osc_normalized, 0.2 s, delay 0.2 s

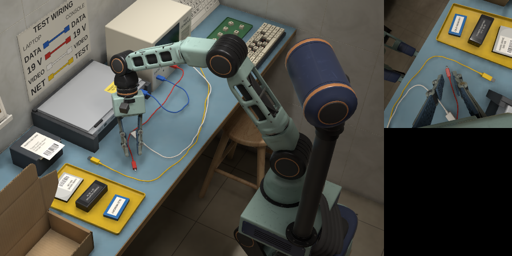R 502 123 63, -24 26 -93, 73 68 0, 27. Base. Camera -295 1242 1412, 34 -65 -68, -87 -49 4

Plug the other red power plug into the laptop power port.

[-0.021, 0.024, -0.074, 0.000, 0.000, 0.000, 0.61, 0.000, 0.000, 0.000]
